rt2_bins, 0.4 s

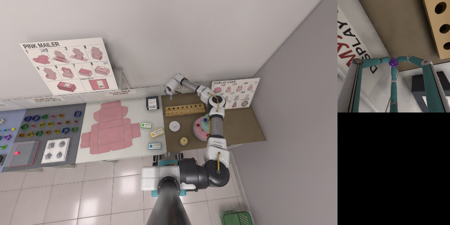R 723 -31 73, 33 5 -94, -59 79 -17, 20, tips 0 -17 198, 14 8 199, -14 9 199. Base. Camera 50 -5 1112, 42 -1 -91, -3 -100 0

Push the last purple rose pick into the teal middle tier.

0 87 83 173 128 128 165 246 128 128 128 128 128 128 128 128 128 128 128 128
